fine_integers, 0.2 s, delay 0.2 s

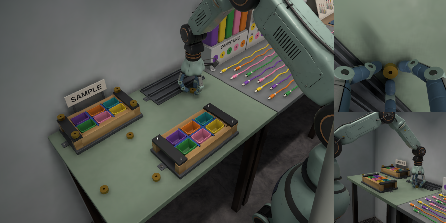R 551 -111 799, 0 0 -100, -38 93 0, 32, tips 0 -24 146, 21 12 147, -21 12 146. Base. Camera -93 534 1496, 59 -46 -67, -65 -76 -5
55137,-11140,79924,6060,-30815,15,3248,0,-2419,14640,2080,1213,14654,-2104,1245,14631,0,0,0

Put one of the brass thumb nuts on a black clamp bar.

55141,-11109,79372,6046,-30833,24,769,0,-1697,14641,1412,764,14651,-1470,822,14636,1,2,0
